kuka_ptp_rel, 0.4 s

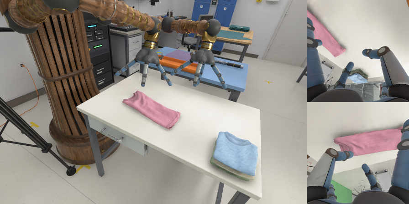R joints 8 108 -106 100 -79 89 -37, 593 51 832, 5 -29 -95, 56 -78 27, 46, tips 0 -33 179, 146 0 158, 0 32 179, -146 0 158. L joints 42 85 -80 76 96 -84 -46, 827 225 843, 6 -32 -95, -16 93 -33, 46, tips 0 33 179, 146 0 158, 0 -33 179, -146 0 158. Torso joints 117. Base. Camera 1063 -553 1231, -45 69 -57, 81 58 6

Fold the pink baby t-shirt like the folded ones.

R: PTP_REL {A1 6.33, A2 -1.56, A3 1.73, A4 2.02, A5 -2.74, A6 -3.55, A7 -17.38}
L: PTP_REL {A1 2.27, A2 2.08, A3 -2.38, A4 5.68, A5 -1.40, A6 -1.21, A7 15.82}
L: GRIP(46.3)
